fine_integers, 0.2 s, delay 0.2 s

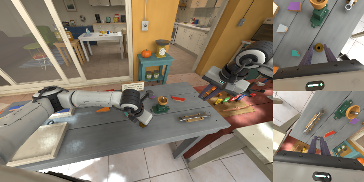R 560 -249 162, 31 0 -95, 55 82 17, 16. L 423 46 35, 29 -15 -95, -47 -88 0, 48. Base. Head 13 42. Camera 152 19 504, 73 17 -67, 23 -97 0
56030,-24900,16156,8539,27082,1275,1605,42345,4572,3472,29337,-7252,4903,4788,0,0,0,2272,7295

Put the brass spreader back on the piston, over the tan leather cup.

56032,-24909,16163,8540,27081,1274,1016,42352,4559,3170,29331,-7248,4912,2188,-20,-1,1,2262,7292
